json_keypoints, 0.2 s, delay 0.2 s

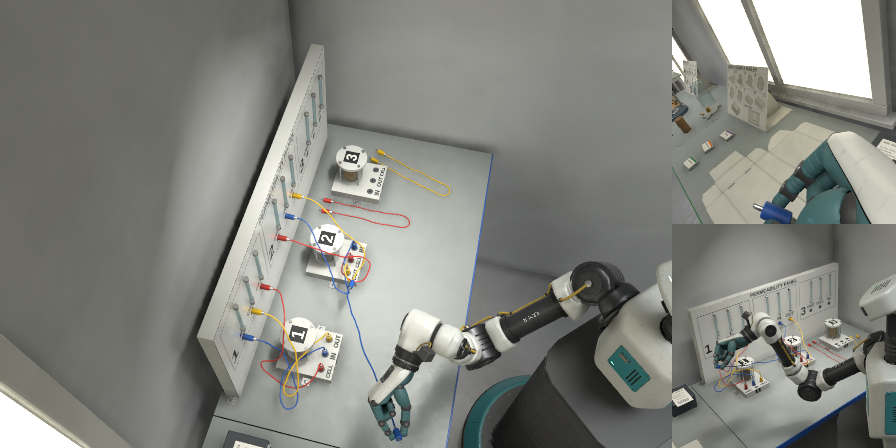R 593 -150 381, 20 80 -57, 96 -27 -3, 4, tips 16 32 125, 16 57 126, 7 45 62, -10 43 56, -22 42 51. Base. Camera 865 98 1762, -26 -46 -85, -86 51 -1
{"arm": {"points": [568.6, -246.1, 449.4, 581.7, -147.2, 381.6, 604.6, -153.5, 381.1], "thumb": [15.7, 32.3, 124.6], "index": [15.8, 56.8, 125.9], "middle": [6.7, 45.2, 62.2], "ring": [-10.4, 43.1, 56.0], "little": [-21.9, 41.7, 50.9]}, "base": [0.0, 0.0, 0.000]}

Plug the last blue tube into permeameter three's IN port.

{"arm": {"points": [570.6, -239.8, 454.8, 583.6, -139.3, 389.8, 603.0, -144.2, 389.2], "thumb": [17.9, 45.5, 121.0], "index": [18.3, 42.9, 120.4], "middle": [6.6, 45.0, 62.9], "ring": [-10.7, 43.1, 55.7], "little": [-21.4, 41.5, 51.1]}, "base": [0.0, -0.1, 0.000]}
